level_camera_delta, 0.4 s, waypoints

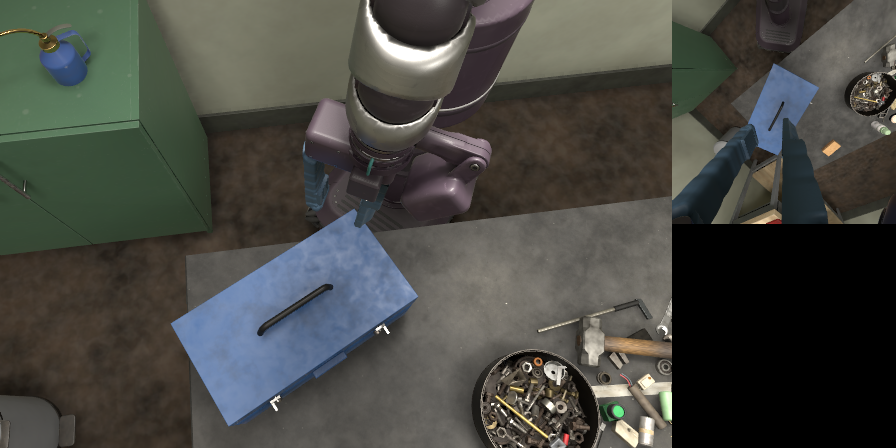R 36 639 248, -7 100 -3, 94 5 -34, 45. Camera 1134, 1 94 34, 100 -1 0

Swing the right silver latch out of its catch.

R520561457499429524455
